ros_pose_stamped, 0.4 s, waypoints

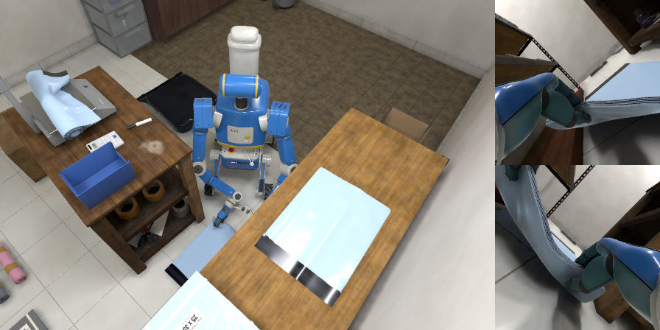R 512 -108 44, 47 -33 -82, 68 -46 58, 21, tips 15 27 125, 21 62 126, 4 63 126. L 641 41 117, 48 -33 -82, -67 46 -58, 8, tips 17 -26 126, 22 -48 125, 7 -50 126. Base. Camera 1324 123 1967, -56 -4 -83, -8 100 1
right_pose: {position: {x: 0.5120, y: -0.1079, z: 0.0442}, orientation: {x: 0.843, y: 0.444, z: 0.137, w: 0.269}}
right_gripper: {position: 0.0209}
right_thumb: {thumb_x: 0.0154, thumb_y: 0.0265, thumb_z: 0.1253}
right_index: {index_x: 0.0208, index_y: 0.0616, index_z: 0.1259}
right_middle: {middle_x: 0.0044, middle_y: 0.0633, middle_z: 0.1257}
left_pose: {position: {x: 0.6415, y: 0.0408, z: 0.1166}, orientation: {x: -0.445, y: 0.843, z: -0.269, w: 0.141}}
left_gripper: {position: 0.0078}
left_thumb: {thumb_x: 0.0175, thumb_y: -0.0262, thumb_z: 0.1260}
left_index: {index_x: 0.0218, index_y: -0.0482, index_z: 0.1250}
left_middle: {middle_x: 0.0069, middle_y: -0.0499, middle_z: 0.1256}
base: {forward: 0.0000, left: 0.0000, turn_left: 0.000}

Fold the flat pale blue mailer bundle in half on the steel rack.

right_pose: {position: {x: 0.5122, y: -0.1079, z: 0.0444}, orientation: {x: 0.843, y: 0.444, z: 0.137, w: 0.270}}
right_gripper: {position: 0.0000}
right_thumb: {thumb_x: 0.0154, thumb_y: 0.0355, thumb_z: 0.1242}
right_index: {index_x: 0.0208, index_y: 0.0522, index_z: 0.1252}
right_middle: {middle_x: 0.0044, middle_y: 0.0554, middle_z: 0.1250}
left_pose: {position: {x: 0.6411, y: 0.0412, z: 0.1177}, orientation: {x: -0.445, y: 0.843, z: -0.268, w: 0.141}}
left_gripper: {position: 0.0000}
left_thumb: {thumb_x: 0.0186, thumb_y: -0.0658, thumb_z: 0.1106}
left_index: {index_x: 0.0186, index_y: -0.0270, index_z: 0.1136}
left_middle: {middle_x: 0.0049, middle_y: -0.0386, middle_z: 0.1196}
